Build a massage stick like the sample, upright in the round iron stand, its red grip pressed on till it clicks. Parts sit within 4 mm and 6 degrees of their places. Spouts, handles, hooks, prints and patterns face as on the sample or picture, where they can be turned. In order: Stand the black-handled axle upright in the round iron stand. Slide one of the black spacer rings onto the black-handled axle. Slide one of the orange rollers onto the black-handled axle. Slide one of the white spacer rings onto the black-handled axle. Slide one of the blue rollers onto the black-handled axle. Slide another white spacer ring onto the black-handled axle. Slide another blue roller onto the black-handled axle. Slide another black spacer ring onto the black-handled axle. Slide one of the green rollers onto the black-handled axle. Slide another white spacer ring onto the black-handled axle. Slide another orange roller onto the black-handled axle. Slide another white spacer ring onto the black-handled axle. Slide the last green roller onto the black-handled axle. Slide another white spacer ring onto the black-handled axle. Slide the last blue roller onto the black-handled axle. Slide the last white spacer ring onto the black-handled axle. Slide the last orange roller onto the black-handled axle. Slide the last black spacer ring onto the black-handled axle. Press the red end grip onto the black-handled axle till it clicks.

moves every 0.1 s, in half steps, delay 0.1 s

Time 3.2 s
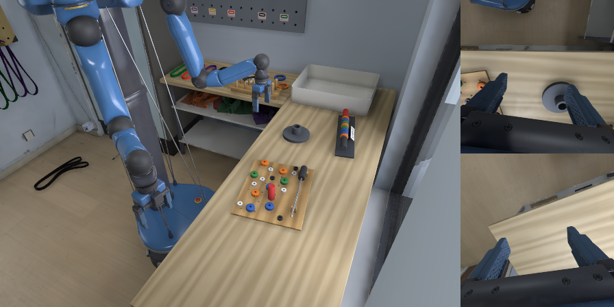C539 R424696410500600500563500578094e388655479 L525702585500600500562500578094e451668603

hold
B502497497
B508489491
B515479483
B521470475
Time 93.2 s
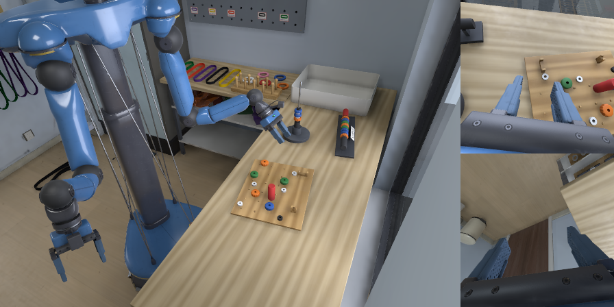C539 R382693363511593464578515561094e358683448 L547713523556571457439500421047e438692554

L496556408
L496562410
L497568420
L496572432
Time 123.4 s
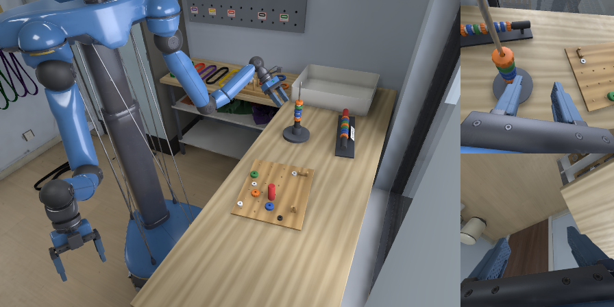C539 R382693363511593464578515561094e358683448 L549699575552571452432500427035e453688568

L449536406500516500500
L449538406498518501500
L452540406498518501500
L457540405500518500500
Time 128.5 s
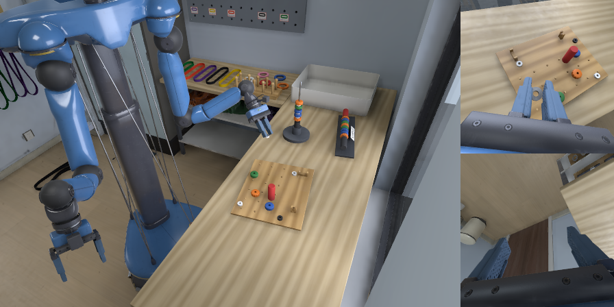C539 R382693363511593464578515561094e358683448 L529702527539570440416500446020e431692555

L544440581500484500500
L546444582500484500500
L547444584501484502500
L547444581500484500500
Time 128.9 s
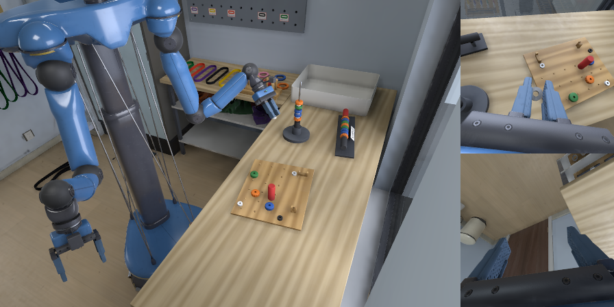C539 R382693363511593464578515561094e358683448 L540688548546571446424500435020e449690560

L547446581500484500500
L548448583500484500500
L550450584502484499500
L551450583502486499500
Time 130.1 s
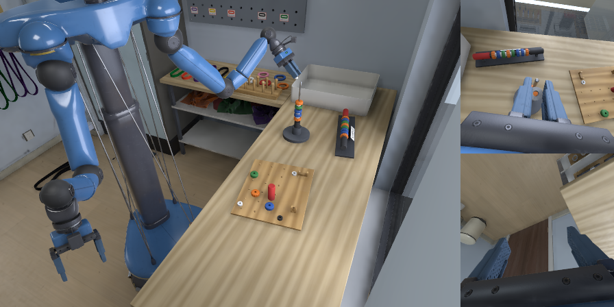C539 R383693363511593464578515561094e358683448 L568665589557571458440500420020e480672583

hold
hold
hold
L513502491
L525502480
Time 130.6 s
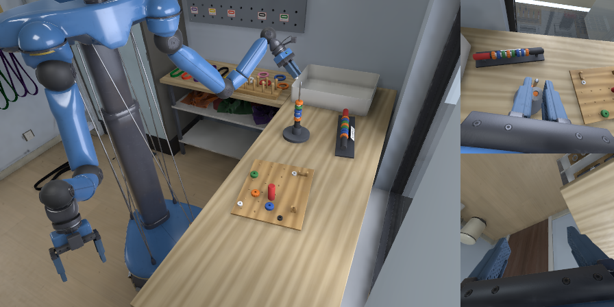C539 R382693363511593464578515561094e358683448 L569665588557571458440500420020e480672582

L525504480
L519506486
L511506491
L503508497
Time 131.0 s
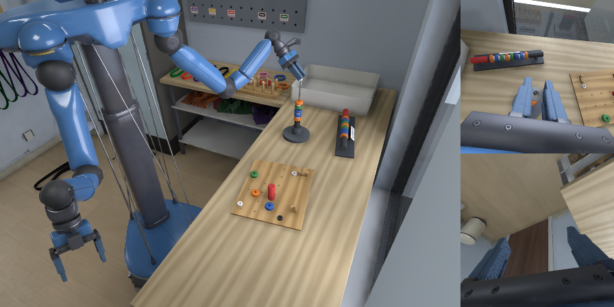C539 R383693363511593464578515561094e358683448 L574667584557571458440500420020e482671580

L500514500
L500518500
L500528500
L500544500
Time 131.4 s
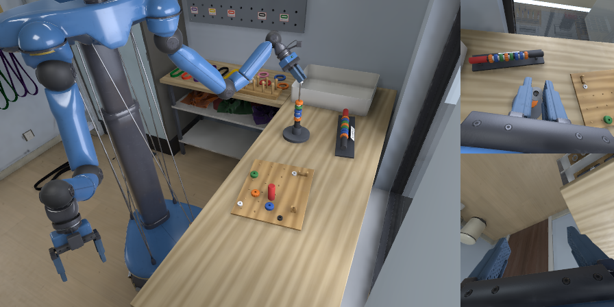C539 R382693363511593464578515561094e358683448 L574670584557571458440500420020e480673579

L498562501
L498574501
L500576500
L500566500
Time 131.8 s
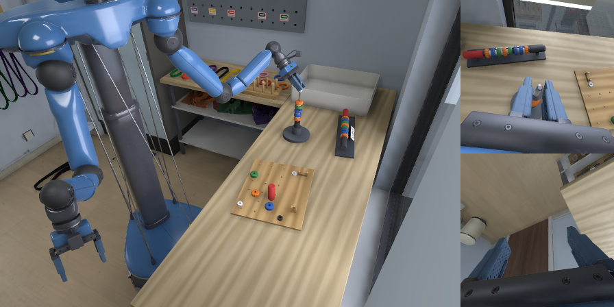C539 R382693363511593464578515561094e358683448 L574685584557571457440500420020e475677577

L500548500
L498532501500500500514
L498516501
hold
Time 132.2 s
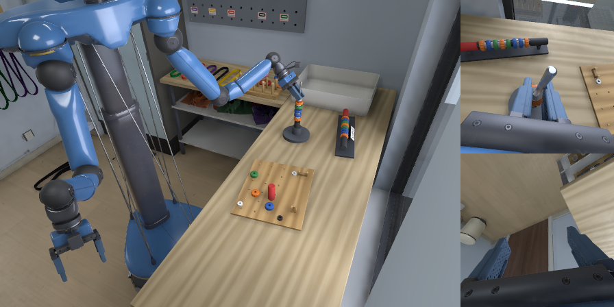C539 R383693363511593464578515561094e358683448 L574694584557570457440500420020e473679576

hold
hold
hold
hold
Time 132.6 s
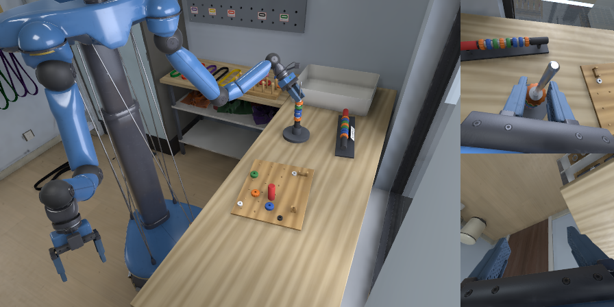C539 R382693363511593464578515561094e358683448 L574695584557570457440500420034e473679576

hold
L481488514
L457476527
L432468520500504500500
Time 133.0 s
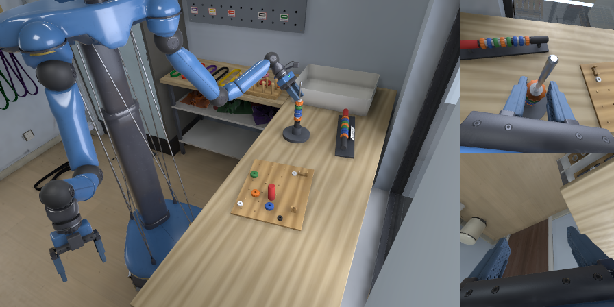C539 R383693363511593464578515561094e358683448 L569692587557571458440500420034e470680577

L418470500500510500513
L415484463500514500500
L421498428500516500500
L431508409500518500500
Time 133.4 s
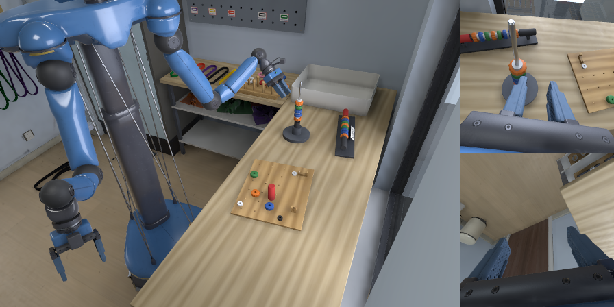C539 R382693363511593464578515561094e358683448 L551688580553570453433500425036e460685572

L437514404500520500500
L438520402498522501500
L441524403498522501500
L444526403500522500500
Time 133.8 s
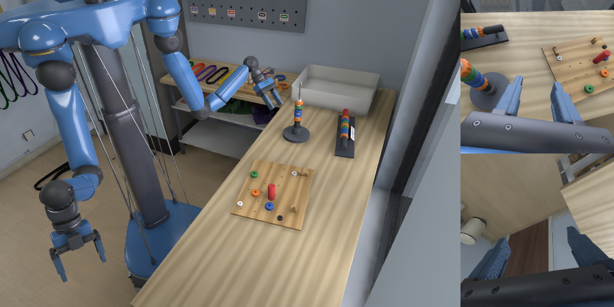C539 R382693363511593464578515561094e358683448 L538692559545571446423500436047e448690563

L447528403500522500500
L450532403498522501500
L452538403498522501500
L452542406500522500500
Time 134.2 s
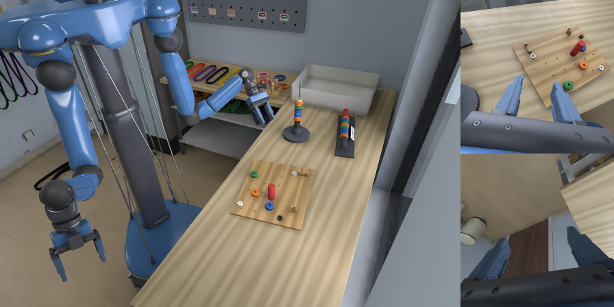C539 R382693363511593464578515561094e358683448 L528699540537571440414500448047e438692557

L455546409500522500500
L458552412497520500500
L460558415497518500500
L463570421500518500500
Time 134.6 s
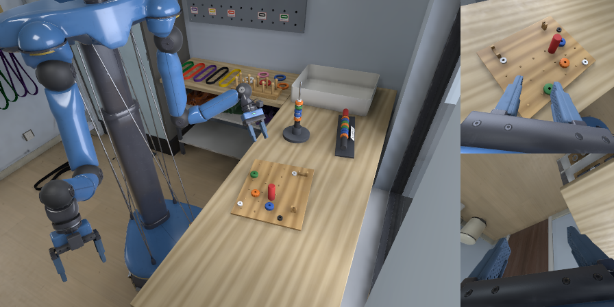C539 R382693363511593464578515561094e358683448 L518710520527571434407500462047e427692555

L468578433500516500500
L478588450500512500500
L486594469500508500500
L494578487
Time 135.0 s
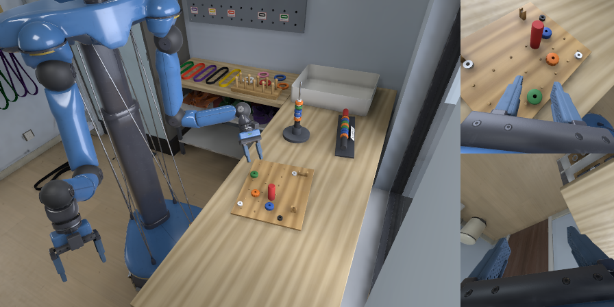C539 R382693363511593464578515561094e358683448 L511730506519571432404500473047e421692556

L499554496
L500528500
hold
hold
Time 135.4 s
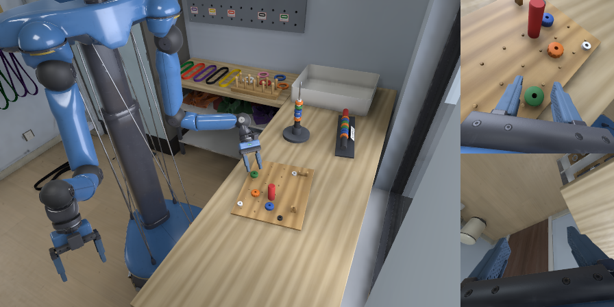C539 R382693363511593464578515561094e358683448 L511738506519571432404500474047e420692556

hold
L501512502
L501526502
L500526500
L500522500
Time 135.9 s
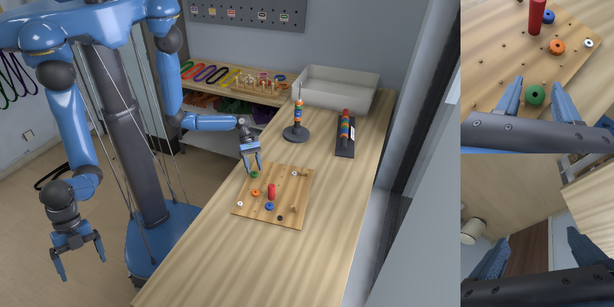C539 R382693363511593464578515561094e358683448 L511741506519571432404500474047e421692556

L500514500
L500508500
hold
hold
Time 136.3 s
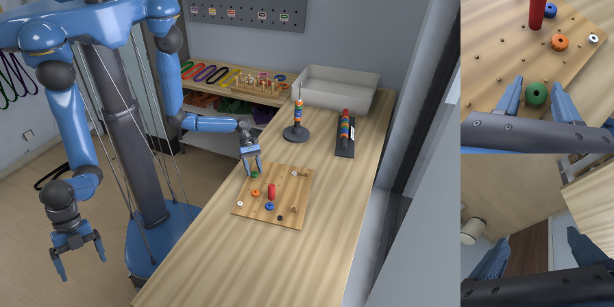C539 R382693363511593464578515561094e358683448 L511744506519571432404500473047e421692556

L500500500500500500460
L500500500500500500460
L500498500500500500460
hold
L498500501500500500490
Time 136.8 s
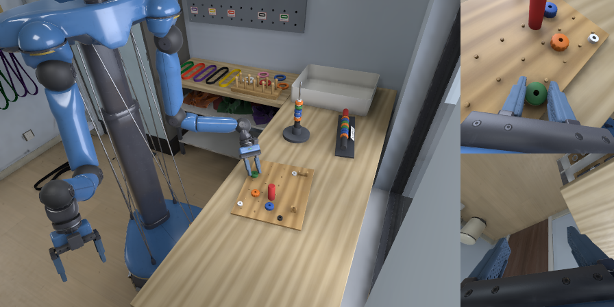C539 R382693363511593464578515561094e358683448 L511744506519571432404500473036e421692556

L498500501500500500490
L501500502500500500490
hold
hold
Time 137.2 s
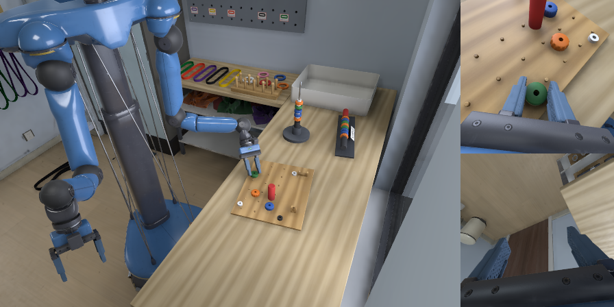C539 R382693363511593464578515561094e358683448 L511745506519571432404500473036e421692556

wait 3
L500474500
L502446506
L511424522500496500500
L523414541498490501500
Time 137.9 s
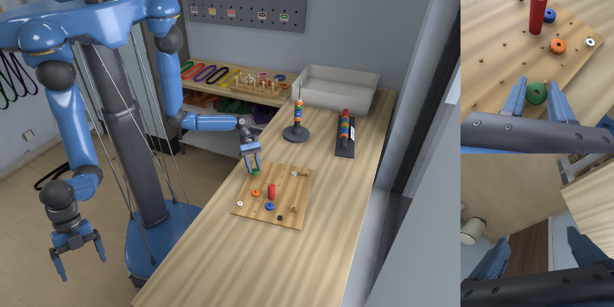C539 R383693363511593464578515561094e358683448 L511739506519571432404500473036e421692556

L530414556498486501500
L534420563500486500500
L538424568500484500500
L542426569500482500500
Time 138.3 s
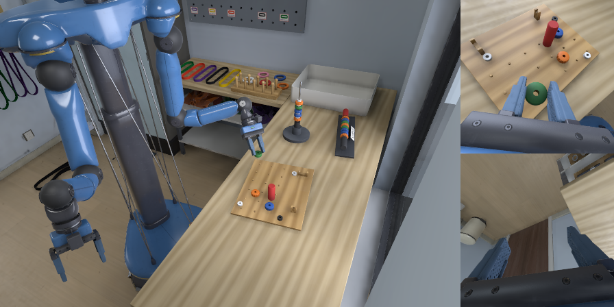C539 R382693363511593464578515561094e358683448 L518718520526571434407500463036e426692554

L543428574500482500500
L543430574500482500500
L545432575500480500500
L546434577500480500500
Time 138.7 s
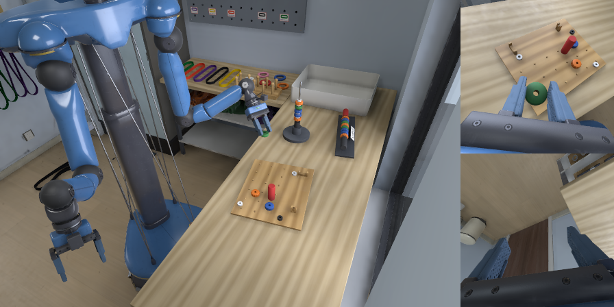C539 R382693363511593464578515561094e358683448 L528702536535571438413500450036e437692556

L546436577500480500500
L546438577502480499500
L549438577502480499500
L550440578500480500500
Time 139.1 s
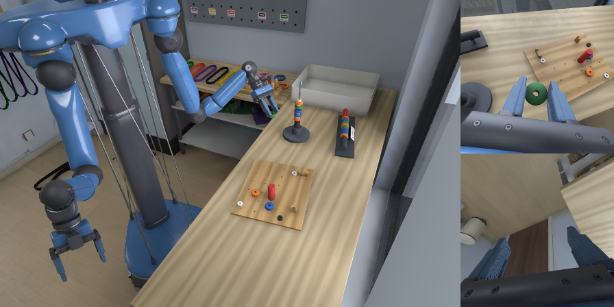C539 R382693363511593464578515561094e358683448 L537690551543570444421500439036e447690561

L551442580500480500500
L551442580500482500500
L553444579500482500500
L556448576500484500500
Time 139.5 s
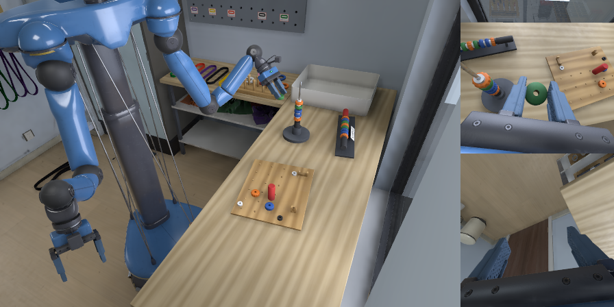C539 R382693363511593464578515561094e358683448 L548677569551570450430500428036e462685570

L559452576502486499500
L559458570502486499500
L550472554
L536486535
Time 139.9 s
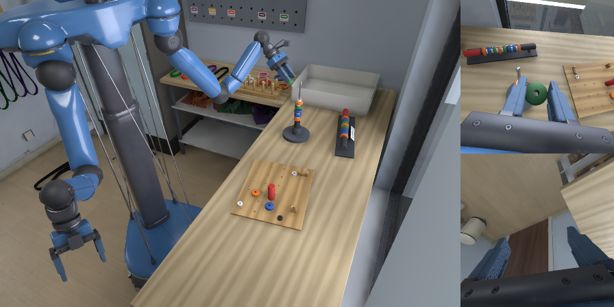C539 R382693363511593464578515561094e358683448 L561666585556570457439500421036e475676580

L520494517500498500500
hold
hold
hold
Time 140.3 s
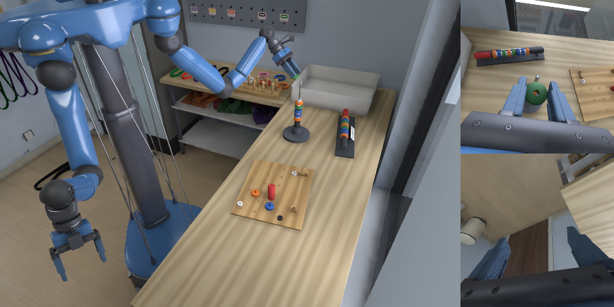C539 R383693363511593464578515561094e358683448 L567664590557571458440500420036e479672583

hold
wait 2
L500502500
hold
hold
